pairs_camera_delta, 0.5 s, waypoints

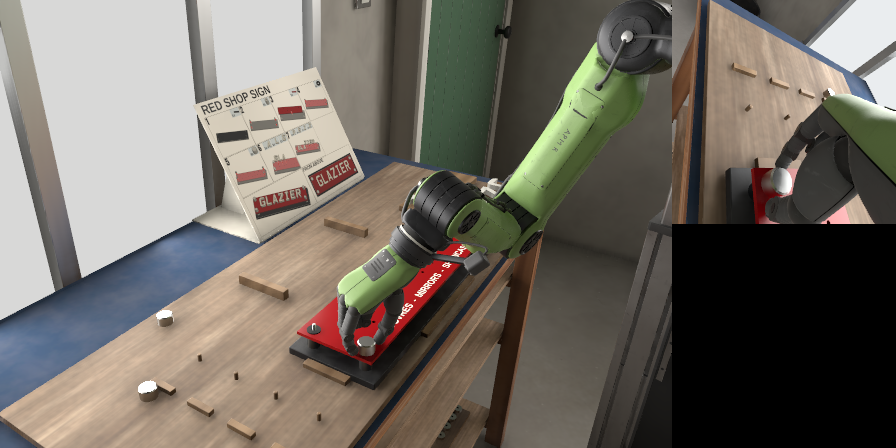R 42 162 812, -6 83 56, -91 18 -36, 15, tips 12 26 125, 19 68 126, 6 44 70, -10 41 62. Base. Camera 579, 1 -89 -45

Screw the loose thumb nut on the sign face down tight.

position x=+0 y=+0 z=+0 grip=-15 thumb thumb_x=-3 thumb_y=+19 thumb_z=-2 index index_x=+6 index_y=-19 index_z=-4 middle middle_x=+0 middle_y=+0 middle_z=-1 ring ring_x=+0 ring_y=+0 ring_z=+0 | base forward=+0 left=+0 turn_left=+0.0
